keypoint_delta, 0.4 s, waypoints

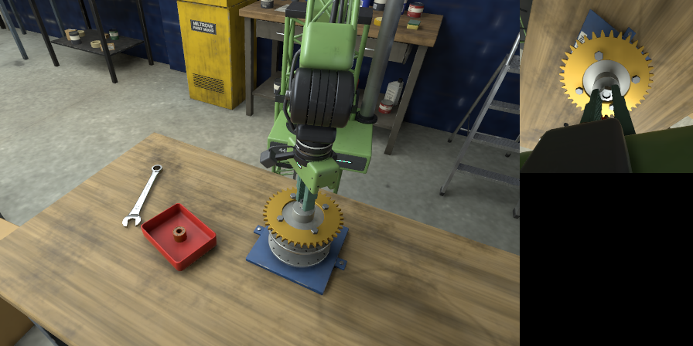R 98 478 467, 0 100 1, 36 1 -93, 18. Camera 617, 1 64 77, 100 -1 0

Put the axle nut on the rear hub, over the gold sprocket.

R500502500514500485486500515
